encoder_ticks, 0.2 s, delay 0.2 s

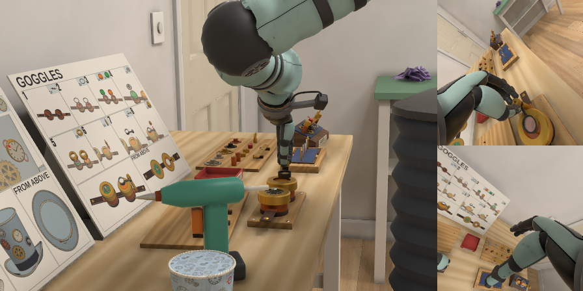R joints 123 43 -92 116 -124 89 -104, 405 2 406, 0 0 -100, 100 0 0, 81, tips 13 -10 103, 18 89 104, 3 90 105. L joints 47 48 -73 111 59 -50 31, 374 67 78, 0 0 -100, -49 87 0, 8, tips 12 -30 104, 20 -51 105, 5 -49 104. Torso joints 363. Camera -214 1082 374, 57 -79 -22, -81 -58 -3
3447,2539,998,3372,634,3058,860,81,13,-10,103,18,89,104,3,90,105,2579,2589,1214,3311,2718,1479,2402,8,12,-30,104,20,-51,105,5,-49,104,363

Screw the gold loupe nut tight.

3447,2539,997,3372,634,3058,860,81,13,-10,103,18,89,104,3,90,105,2709,2567,1118,3162,3251,1514,1669,0,14,-39,101,20,-48,104,5,-46,103,363
